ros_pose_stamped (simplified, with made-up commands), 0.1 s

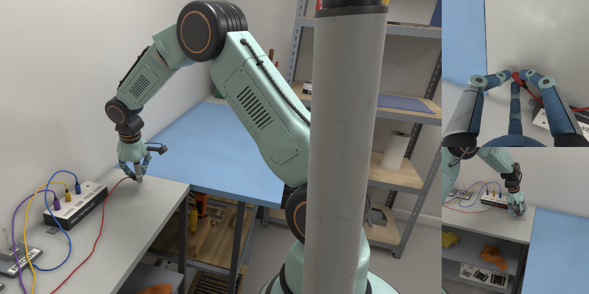R 548 -99 54, 12 -24 -96, 6 97 -24, 16, tips 0 -17 147, 14 8 149, -13 7 149. Base. Camera -88 482 556, 46 -78 -42, -84 -54 7
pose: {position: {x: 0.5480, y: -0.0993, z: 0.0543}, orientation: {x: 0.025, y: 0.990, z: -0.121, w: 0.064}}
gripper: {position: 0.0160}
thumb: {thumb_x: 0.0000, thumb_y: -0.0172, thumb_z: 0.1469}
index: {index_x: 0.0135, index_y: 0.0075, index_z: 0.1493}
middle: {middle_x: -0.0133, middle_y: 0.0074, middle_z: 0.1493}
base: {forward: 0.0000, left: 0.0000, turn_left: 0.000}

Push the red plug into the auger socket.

pose: {position: {x: 0.5540, y: -0.0829, z: 0.0581}, orientation: {x: 0.087, y: 0.994, z: -0.015, w: 0.063}}
gripper: {position: 0.0008}
index: {index_x: 0.0084, index_y: 0.0074, index_z: 0.1477}
middle: {middle_x: -0.0082, middle_y: 0.0072, middle_z: 0.1476}
